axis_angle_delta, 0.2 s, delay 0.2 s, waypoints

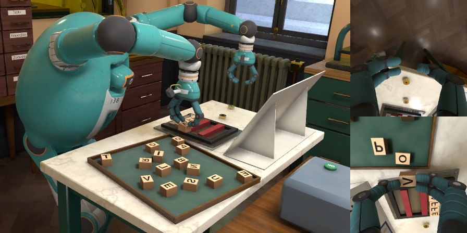R 442 -169 65, 0 -1 -100, -87 49 -1, 27, tips 0 -24 130, 12 21 131, -12 20 131. L 557 366 80, -1 0 -100, 99 -13 -1, 28, tips 0 23 130, 12 -22 131, -12 -22 131. Base. Camera 705 -1323 523, -23 91 -34, 96 27 6

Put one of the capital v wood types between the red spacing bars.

right position: 2.2 6.7 -0.9; rotation: 0.04 0.01 1.00 6.1; gripper: 1.3; thumb: 0.0 1.0 -0.5; index: 0.0 -0.8 -0.3; middle: 0.0 -0.8 -0.3
left position: 0.1 -0.1 0.0; rotation: 0.95 -0.32 0.05 0.8; gripper: 2.8; thumb: 0.0 0.1 0.0; index: 0.0 0.0 0.0; middle: 0.0 0.0 0.0
base: 0.0 0.0 0.0
